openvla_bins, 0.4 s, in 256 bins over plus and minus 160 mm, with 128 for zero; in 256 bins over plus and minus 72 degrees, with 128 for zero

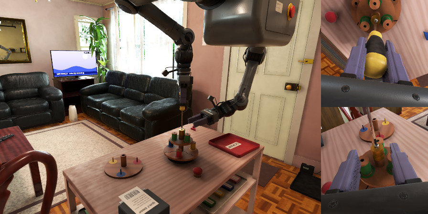R 167 79 1011, -92 32 -23, -32 -25 91, 47. L 107 -35 958, 1 97 26, -1 -26 97, 27. Base. Camera 1330, 1 -96 -27

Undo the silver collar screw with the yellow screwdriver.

128 128 128 128 128 128 127 129 134 129 128 97 120 49 128 128 128
